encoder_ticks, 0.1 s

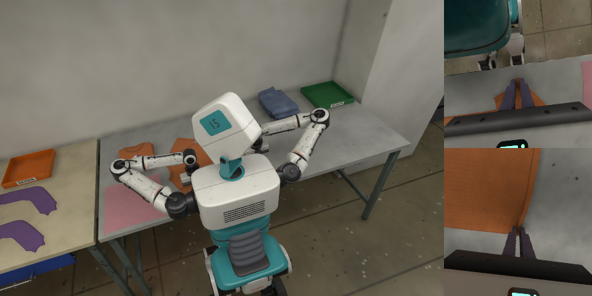R joints 124 53 -120 133 -77 76 72, 327 -208 814, 0 0 -100, 1 -100 0, 9. L joints 102 43 -94 139 109 -85 96, 231 136 816, -17 -1 -99, -1 100 -1, 12. Torso joints 213. Base. Camera -654 199 1936, 72 -17 -67, -29 -95 -8
3456,2656,688,3559,1176,2915,2869,9,3207,2539,983,3634,3287,1080,3136,12,213,0,0,2048

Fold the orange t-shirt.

3450,2656,688,3557,1175,2909,2867,7,3203,2537,979,3632,3283,1080,3136,8,213,0,0,2048
